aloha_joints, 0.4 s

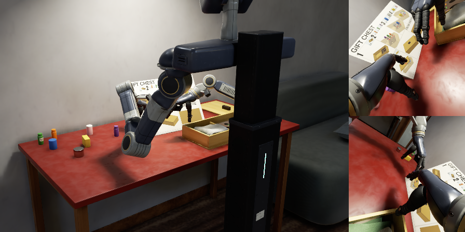R joints 67 39 -84 113 64 -66 -27, 422 -82 879, 12 20 -97, 48 85 23, 96, tips 15 -12 123, 24 106 124, 7 107 126, -10 40 66, -21 39 62. L joints 32 34 -45 96 51 -81 -33, 501 79 873, 7 -10 -99, -53 84 -12, 96, tips 15 12 123, 24 -106 124, 6 -106 125, -10 -40 66, -21 -39 60. Torso joints 544. Base. Camera -902 993 1452, 74 -59 -31, -62 -78 0
[0.558, 0.585, -0.782, 1.675, 0.896, -1.422, -0.569, 1.00, 0.015, 0.012, 0.123, 0.024, -0.106, 0.124, 0.006, -0.106, 0.125, -0.010, -0.040, 0.066, -0.021, -0.039, 0.060, 1.163, 0.685, -1.463, 1.978, 1.125, -1.153, -0.472, 1.00, 0.015, -0.012, 0.123, 0.024, 0.106, 0.124, 0.007, 0.107, 0.126, -0.010, 0.040, 0.066, -0.021, 0.039, 0.062, 0.544, 0.000, 0.000, 0.000]

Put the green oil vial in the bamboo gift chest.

[0.561, 0.587, -0.779, 1.667, 0.902, -1.420, -0.577, 1.00, 0.015, 0.012, 0.123, 0.024, -0.106, 0.124, 0.006, -0.106, 0.125, -0.010, -0.041, 0.066, -0.021, -0.039, 0.060, 1.149, 0.687, -1.458, 1.972, 1.121, -1.151, -0.466, 1.00, 0.015, -0.012, 0.123, 0.024, 0.106, 0.124, 0.007, 0.106, 0.126, -0.010, 0.040, 0.067, -0.021, 0.039, 0.061, 0.544, 0.043, 0.034, 0.078]
